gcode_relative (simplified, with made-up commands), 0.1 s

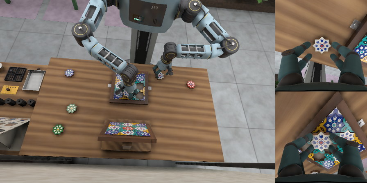R 490 -19 57, -1 0 -100, -59 -81 1, 39, tips 19 -27 130, 19 28 131, -19 28 131, -19 -27 131. L 304 164 50, 0 0 -100, 49 -87 0, 52, tips 19 34 131, 19 -34 131, -19 -34 131, -19 34 131. Base. Camera 867 36 897, -42 0 -91, -17 98 8

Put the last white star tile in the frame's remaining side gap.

T1 G91 G1 X-0.2 Y1.6 Z-1.9 A-0.2 B0.1 C-0.1 S23.9
T2 G91 G1 X0.0 Y0.0 Z0.0 A0.0 B0.0 C0.0 S52.8
